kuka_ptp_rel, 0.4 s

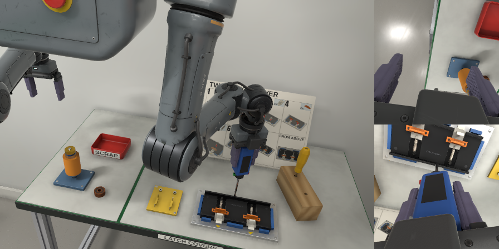R joints -20 -5 17 112 54 -91 84, 247 -384 1007, 0 -1 -100, -43 90 -1, 46. L joints -10 -5 14 110 4 -100 -18, 360 308 1049, 0 -6 -100, -1 -100 6, 94. Torso joints 725. Base. Camera -504 -308 1614, 82 11 -56, 19 -98 8

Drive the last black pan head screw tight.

R: PTP_REL {A1 -2.51, A2 0.78, A3 -6.53, A4 1.41, A5 1.91, A6 1.53, A7 4.41}
R: GRIP(36.3)
